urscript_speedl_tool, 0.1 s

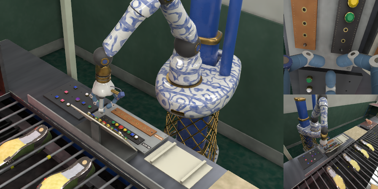R -137 1036 1369, -3 100 3, -91 -1 -42, 23, tips 0 -19 132, 17 9 133, -17 10 133. Base. Camera 1068, 1 57 82, 100 -2 0

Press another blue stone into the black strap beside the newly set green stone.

speedl(in_tool([-0.217, 0.044, 0.010, 0.01, 0.02, 0.06]), a=5)
rq_move(214)
set_thumb([0.000, 0.000, 0.000])
set_index([0.000, 0.000, 0.000])
set_middle([0.000, 0.000, 0.000])
set_base([0.000, 0.000, 0.00])
